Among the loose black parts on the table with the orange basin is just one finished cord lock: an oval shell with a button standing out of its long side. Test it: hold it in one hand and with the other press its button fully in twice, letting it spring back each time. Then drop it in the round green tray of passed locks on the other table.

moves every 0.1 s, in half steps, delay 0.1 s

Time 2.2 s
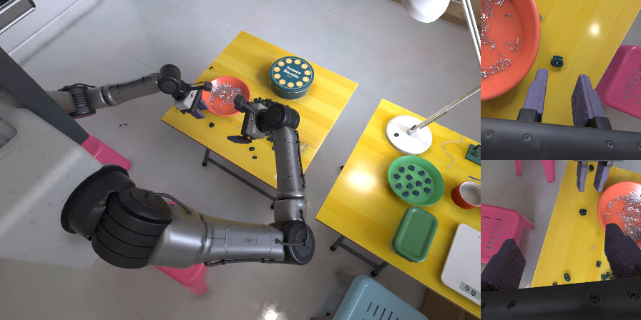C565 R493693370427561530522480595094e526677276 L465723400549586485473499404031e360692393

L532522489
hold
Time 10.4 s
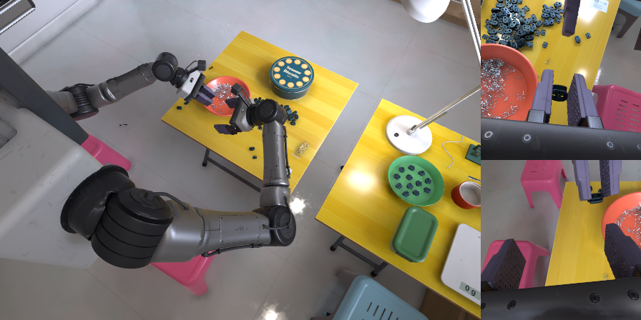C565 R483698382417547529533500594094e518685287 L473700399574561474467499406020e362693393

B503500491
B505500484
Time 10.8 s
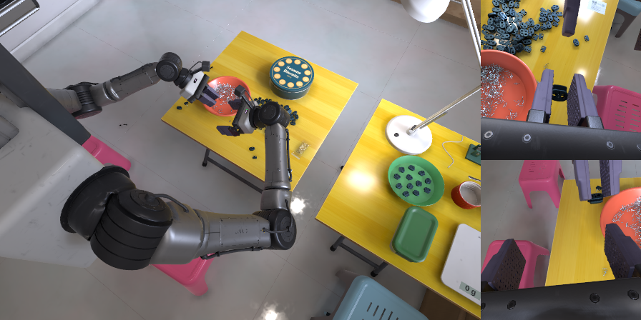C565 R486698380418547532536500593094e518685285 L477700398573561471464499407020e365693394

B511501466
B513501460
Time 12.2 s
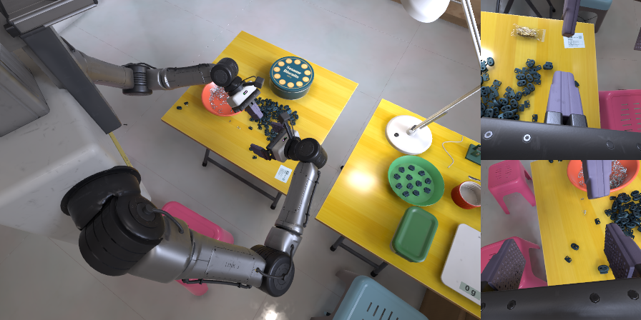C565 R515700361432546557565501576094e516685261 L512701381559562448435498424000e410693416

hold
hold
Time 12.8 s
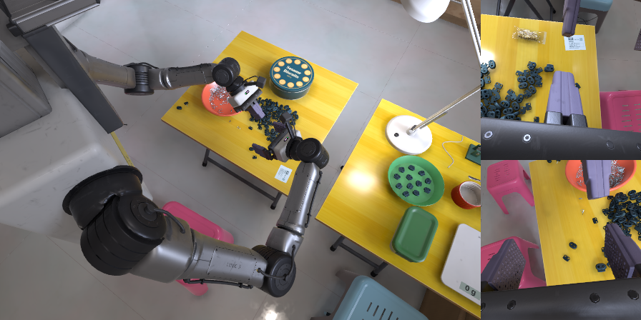C565 R518699362433547558565501576094e516685261 L515700381559562448435499424000e411693416

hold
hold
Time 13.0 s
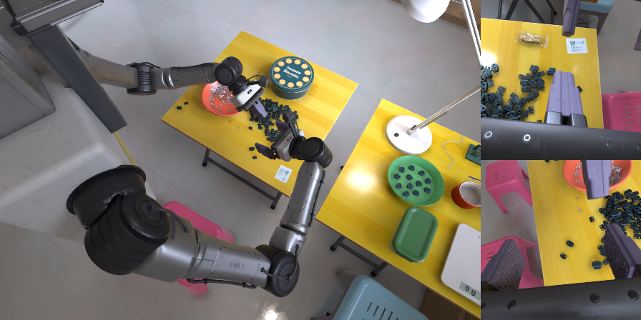C565 R520698362433547558565500576094e516685261 L517699382560561448435500424000e411693416

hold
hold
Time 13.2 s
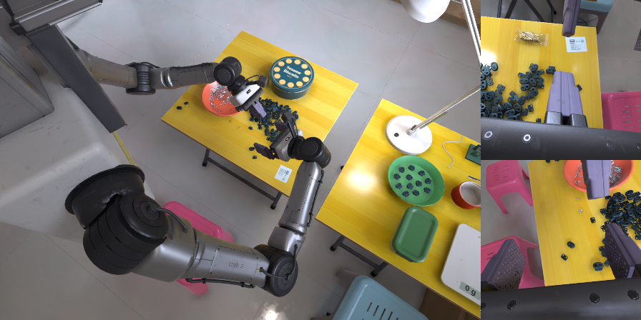C565 R518698362433547558565500576094e516685261 L516700382559562448435499424000e411693416

R508500482 L511512495502500501540
R509500461 L516528490503500505540
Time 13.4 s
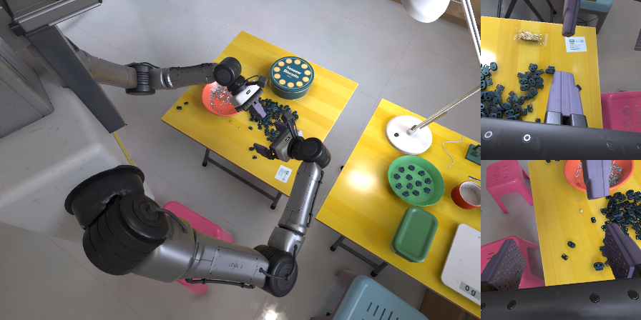C565 R519698362433547558565500576094e516685261 L516700381559562448435499424000e411693416

R512502436 L521546483506498507540
R514500419 L526558478508498508540
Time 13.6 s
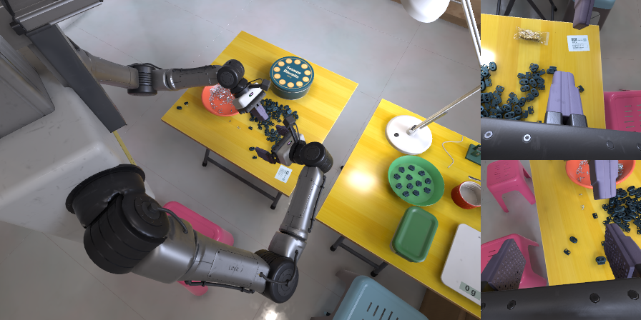C565 R520698357433547558565500576094e516684257 L518704381558564449435499424002e412693415

R516500412 L531562474509498510535
R517498416 L533562476509498510500
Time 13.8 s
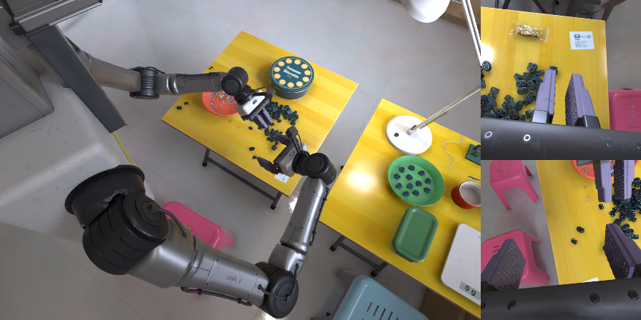C565 R521698348433547558566500576094e515683250 L521710378556567452435499424020e415694413

R515500431 L532562480510498508500
R509500451 L528560481510498508500
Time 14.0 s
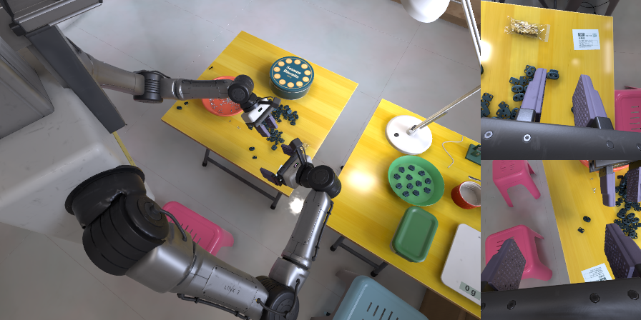C565 R523698339433547558566500576094e514681242 L525717375554571454436499423038e419694409

R504500474 L523550484508498508500
L518536488506498507500
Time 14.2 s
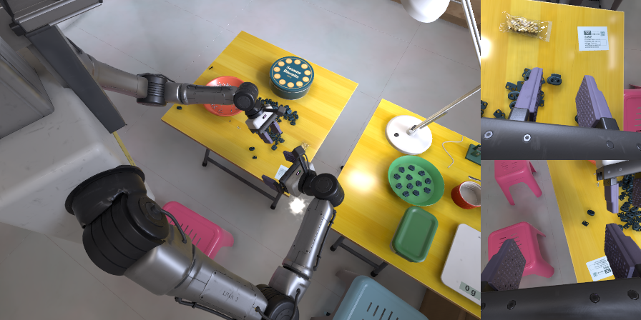C565 R524698334433547558566500576094e514679238 L528723373552574457436500423041e422694406

L509518496
hold
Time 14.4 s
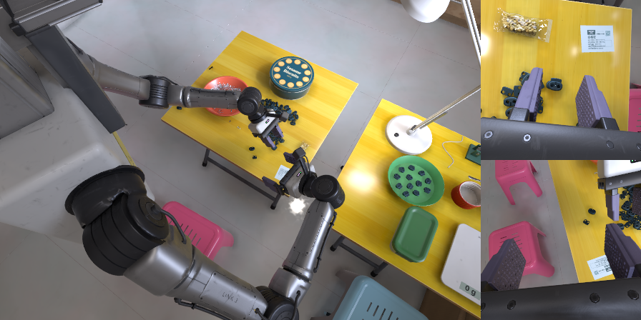C565 R524698334433547558565500576094e513679237 L530726372551576458437500423041e425694403

hold
hold
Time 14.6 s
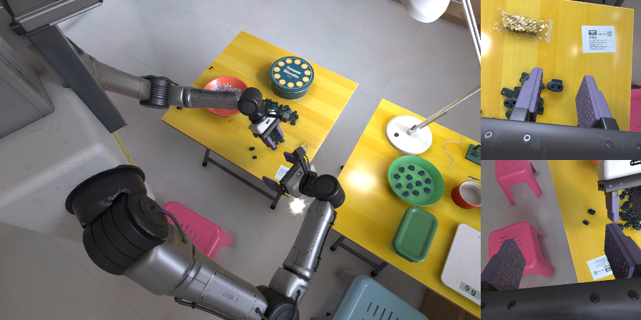C565 R524698334433547558565500576094e513679237 L530727372551576459437500422041e425694403

L505518497500500500489
L511534493500502500500e509498494
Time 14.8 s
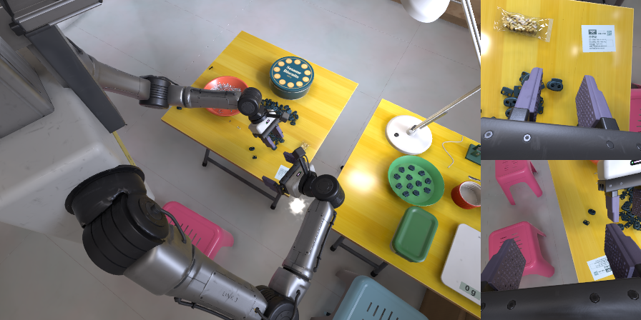C565 R524698334433547558565500576094e513679237 L530727372551576459437500422041e425694403

L508538492
L507532494500502498500
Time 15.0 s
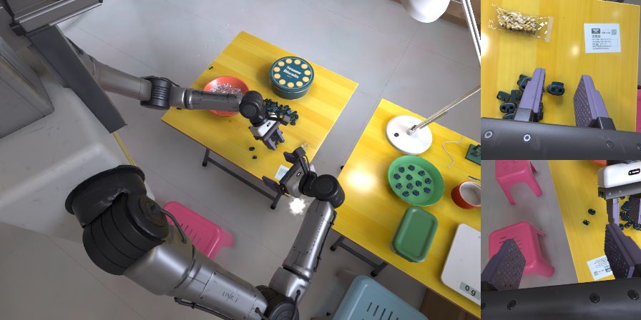C565 R524698334433547558565500576094e513679237 L531731371550576458436500423032e426694402

L503526497
L500520498
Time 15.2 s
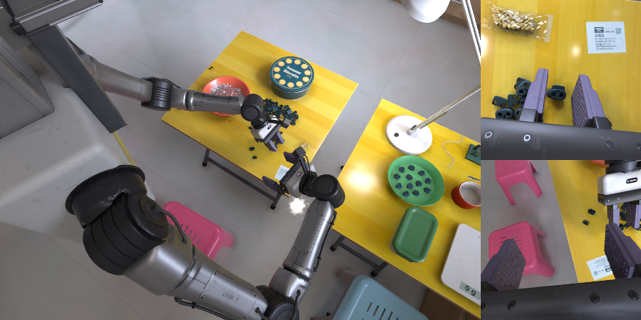C565 R524698334433547558565500576094e514679237 L531734371551575458436500423030e427694401

L500512500
hold
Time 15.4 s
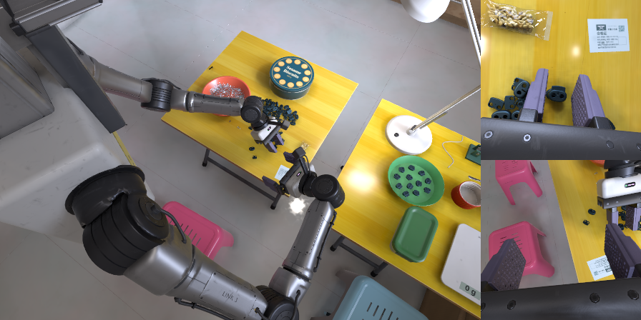C565 R524698334433547558565500576094e514679237 L531736371551575458436500423030e427694400

hold
hold
hold
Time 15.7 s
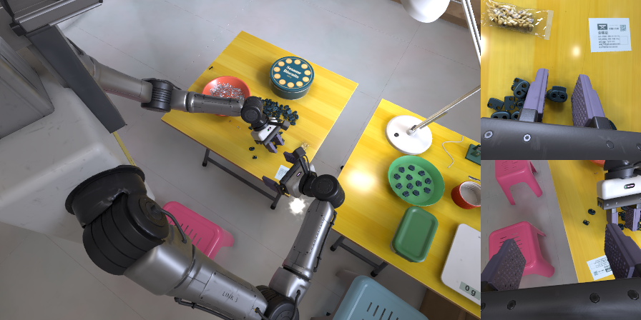C565 R524698334433547558565500576094e514679237 L531736371551575458436500423030e427694400

L500500500500500500469
L502502500
hold
L500500498
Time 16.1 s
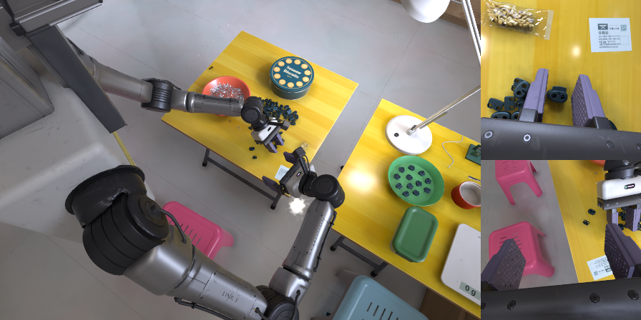C565 R524698334433547558565500576094e514679237 L532737371551575458436500423030e427694400

hold
hold
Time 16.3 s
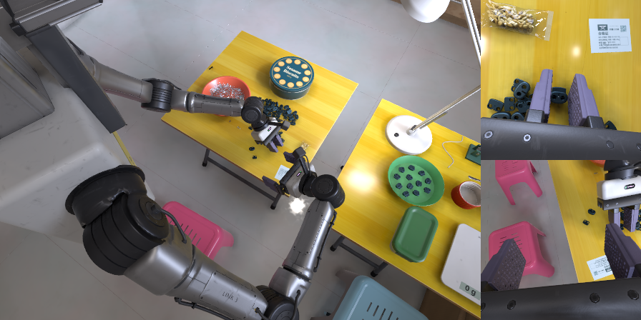C565 R524698334433547558565500576094e514679237 L532737370551575458436500423021e427694400

L500498500
L500490500
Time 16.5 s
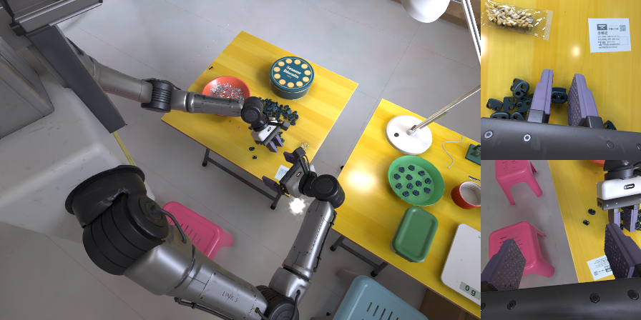C565 R524698334433547558565500576094e514679237 L531737370551575458436500423021e427695400

L500476502
L500456502
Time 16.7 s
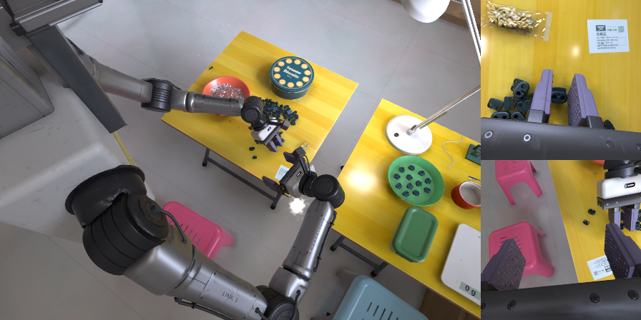C565 R524698334433547558565500576094e514679237 L531735370551575458436500423021e427694400

L502436500
L502428500
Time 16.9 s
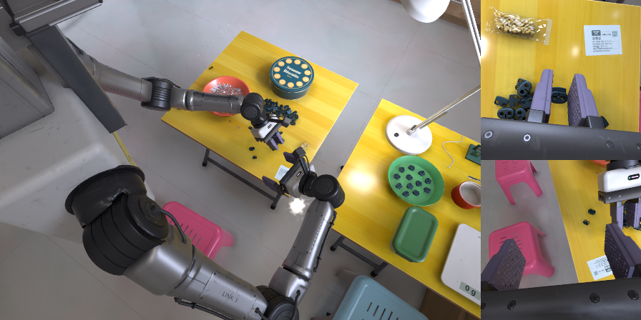C565 R524698334433547558565500576094e514679237 L531730371551575458436500423021e427694401

L502426500e509484522
L500426500
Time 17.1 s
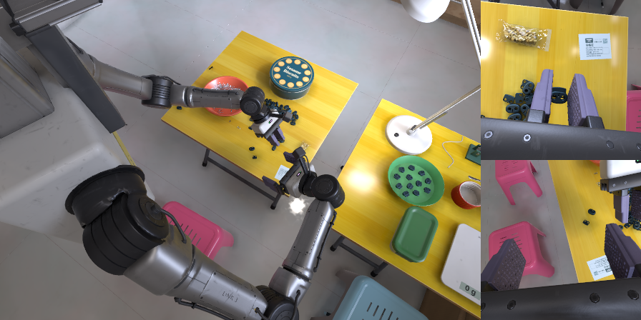C565 R524698334433547558565500576094e514679237 L532722371551575458436500423021e427693403

L500430500
L500456500
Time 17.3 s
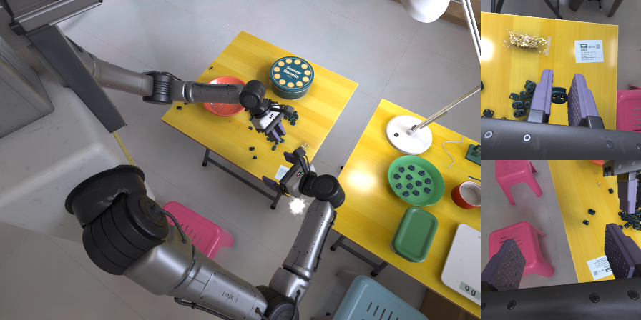C565 R524698334433547558565500576094e513679237 L532714371551575458436500423021e428691405

hold
hold
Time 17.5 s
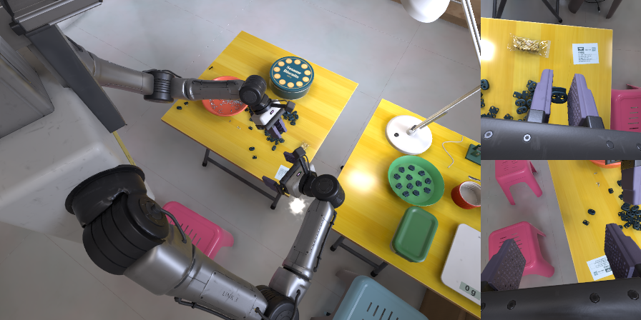C565 R524698334433547558565500576094e513679237 L532710371551575458436500423021e429690406

L500500498
hold
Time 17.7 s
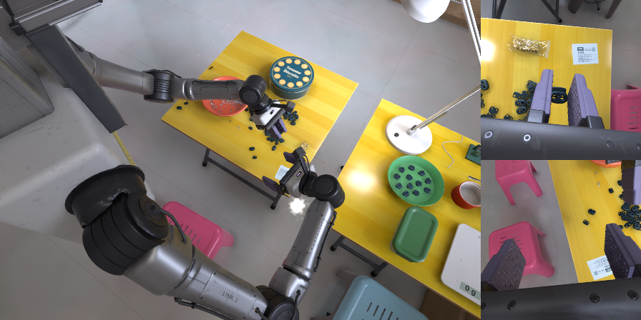C565 R524698334433547558565500576094e513679237 L532710370551575458436500423021e429690406

L500500500 B501500496
B503501490
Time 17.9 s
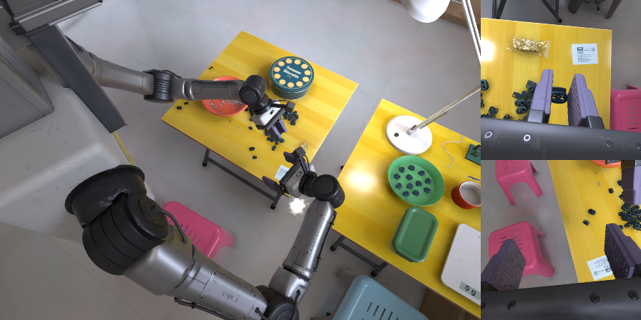C565 R524698334433547558565500576094e513679237 L532710370551575458436500423021e429690406

B505502482
B508503474
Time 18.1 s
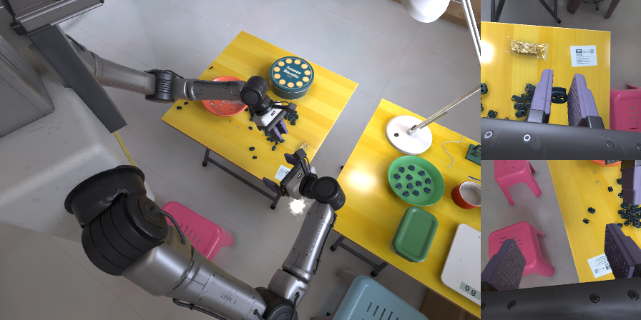C565 R525698333434547559567500574094e513679236 L533710369550575457434500425021e431690406

B510504466
B512506460
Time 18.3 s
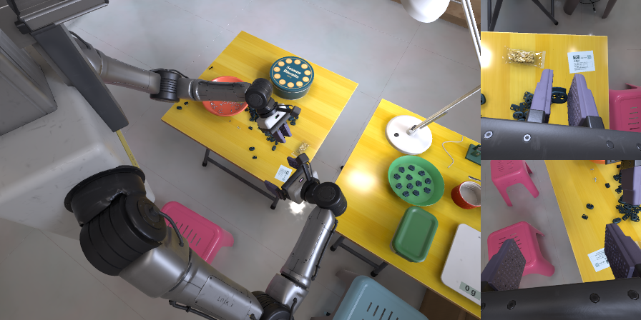C565 R527698329437547562570500572094e511679234 L536710365548575455431500427021e435690407

B514507453
B516508446
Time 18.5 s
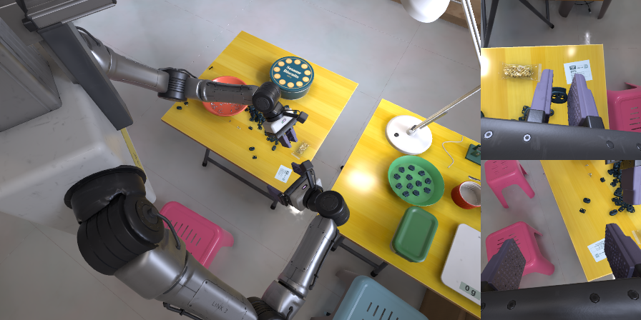C565 R529698325441547565574500567094e507679231 L541710360545575452427500432021e442690408

B518510441
B519513435
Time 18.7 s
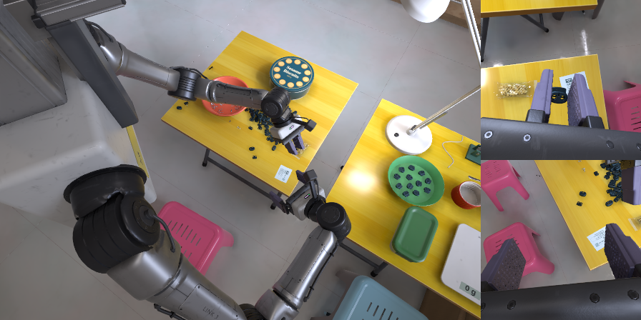C565 R531698319446547570579500561094e503679227 L546710353541575448422500438021e451690408

B521515430
B522516426
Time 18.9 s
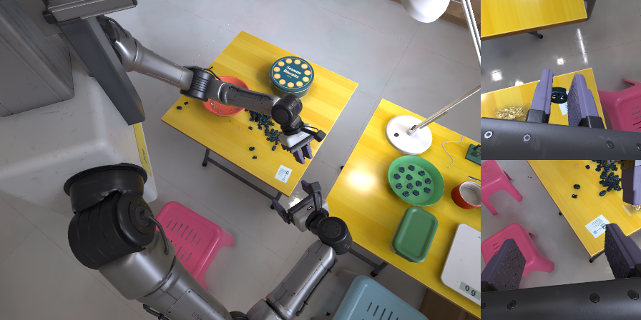C565 R533698312454547575585500553094e496679223 L551710344536575444416500446021e461690409

B523519423
B522522420
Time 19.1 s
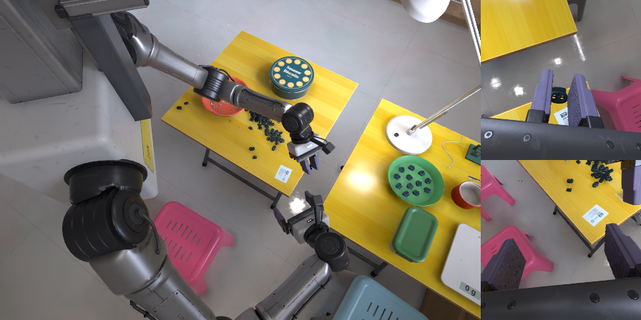C565 R534698304462547580590500543094e488679220 L556710335529575441410500456021e473690408

B522524417
B522525415
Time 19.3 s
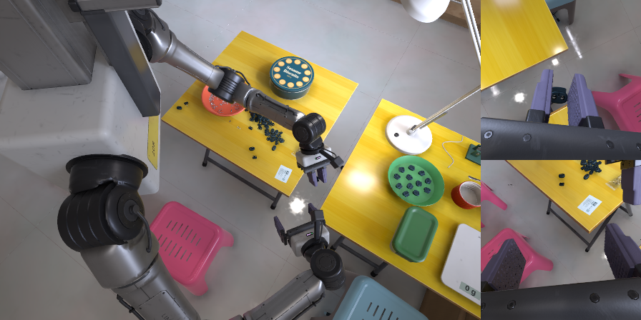C565 R534698297472547584595500532094e478679219 L559710324522575438406500467021e486690407

B520527414
B518529414
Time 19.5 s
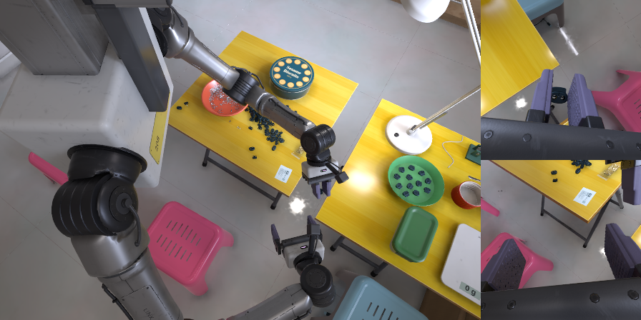C565 R532698290483547587598500520094e467679219 L560710314514575436402500479021e499690405

B516530413
B514530415
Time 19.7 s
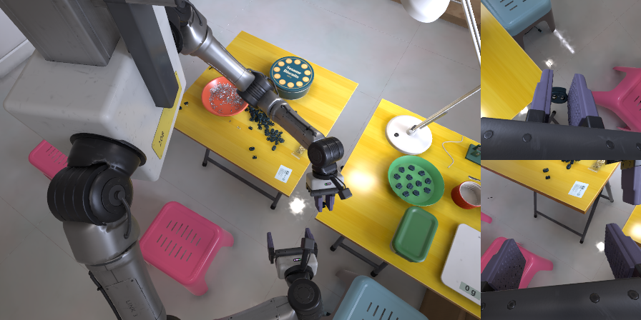C565 R529698283494547588600500507094e455679221 L560710303506575434400500492021e510690402

B512530417
B510530420
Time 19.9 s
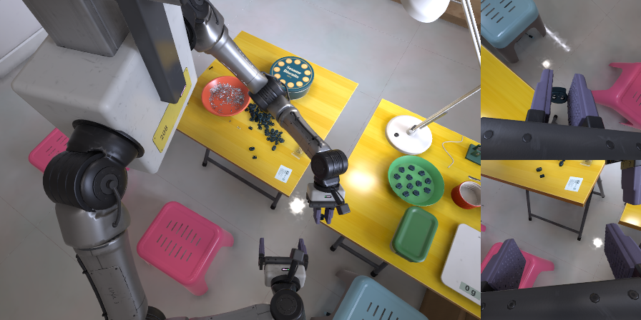C565 R524698278505547588600500494094e443679226 L557710294497575434400500504021e521690398

B507529422
B505527426
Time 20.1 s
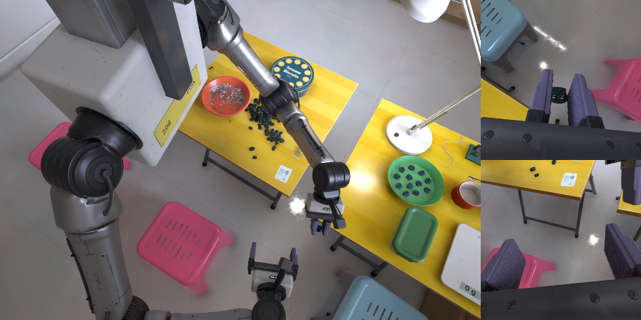C565 R518698274515547587598500483094e432679231 L553710286490575435401500516021e529690393

B504525430
B502523436
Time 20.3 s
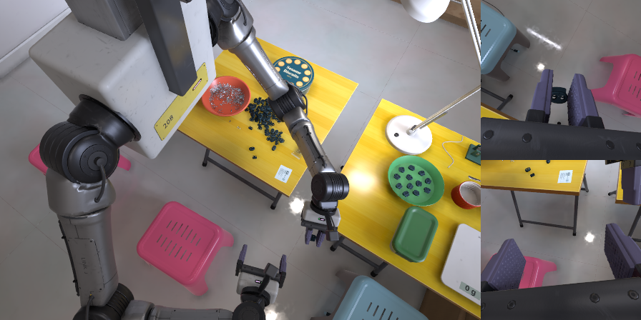C565 R511698271525547585596500472094e421679238 L547710280483575436404500526021e536690388

B500520441
B499518447
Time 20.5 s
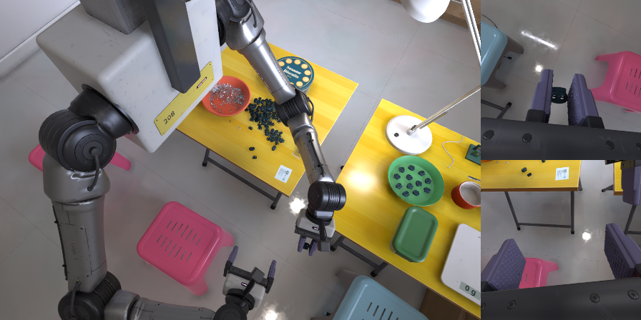C565 R505698269532547582593500463094e412679245 L542710274477575438406500535021e541690384

B499515453
B499513460
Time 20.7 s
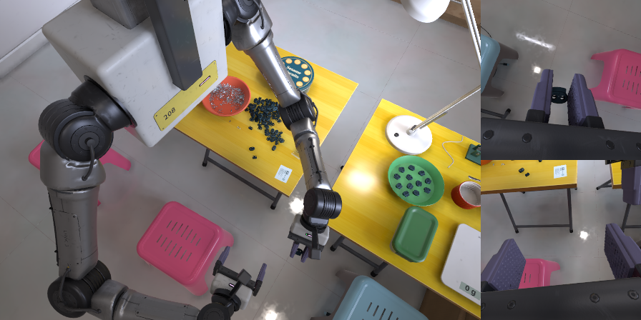C565 R499698269538547580590500456094e404679252 L536710271472575440409500542021e544690380

B499510467
B499508474
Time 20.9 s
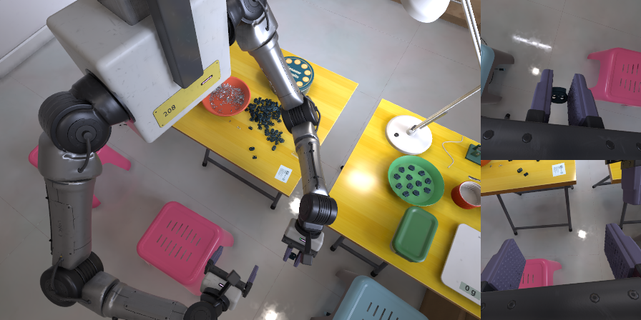C565 R495698268543547577587500451094e399679257 L532710268469575442412500547021e546690376

B499506482
B499503490
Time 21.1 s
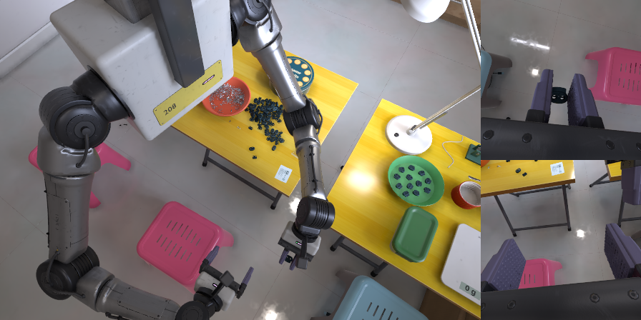C565 R492698268546547576586500448094e395679261 L529710266467575443414500550021e547690374

hold
hold
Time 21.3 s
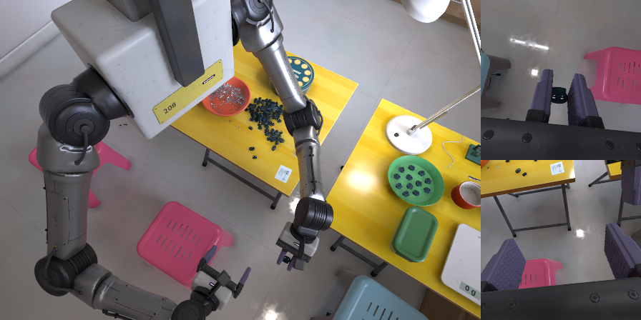C565 R491698268546547575585500447094e393679263 L528710266466575443414500551021e547690373

hold
hold
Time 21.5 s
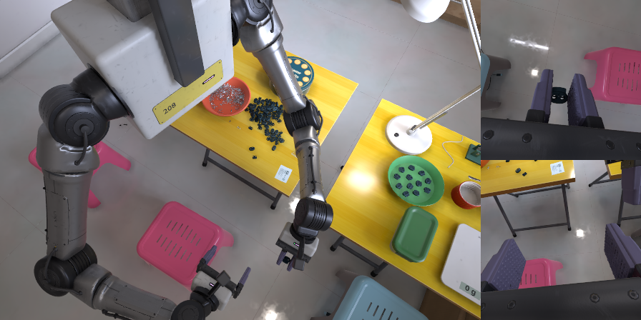C565 R491698268546547575585500447094e393679263 L528710266466575443414500551021e547690373

hold
hold
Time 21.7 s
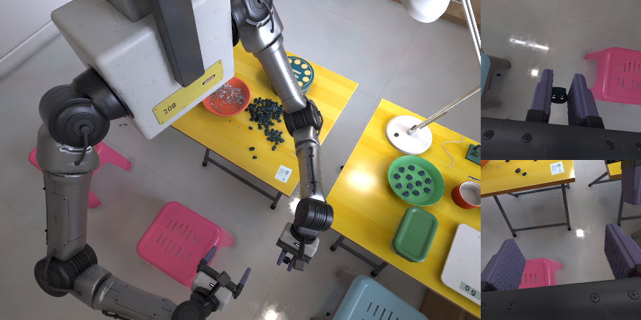C565 R491698268546547575585500447094e393679263 L528710266466575443414500551021e547690373

E510499
E531496
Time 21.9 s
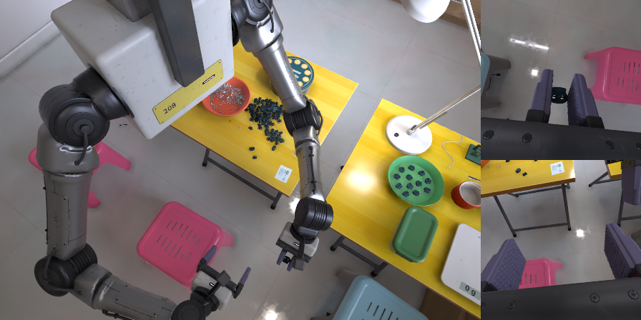C565 R491698268546547575585500447094e393679263 L528710266466575443414500551021e547690373

E561492
E592487
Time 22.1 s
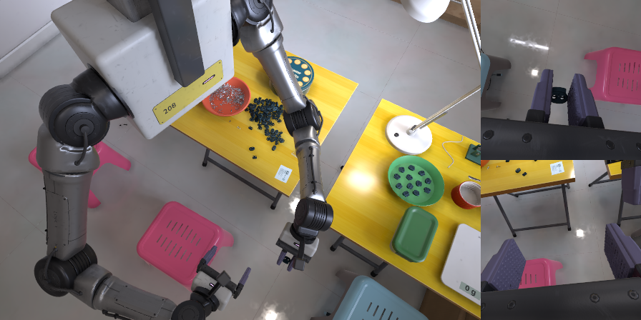C565 R491698268546547575585500447094e393679263 L528710266466575443414500551021e547690373

E620483
E643480
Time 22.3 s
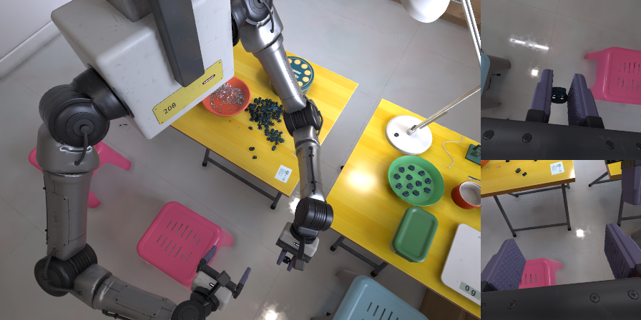C565 R491698268546547575585500447094e393679263 L528710266466575443414500551021e547690373

E658478
E666477
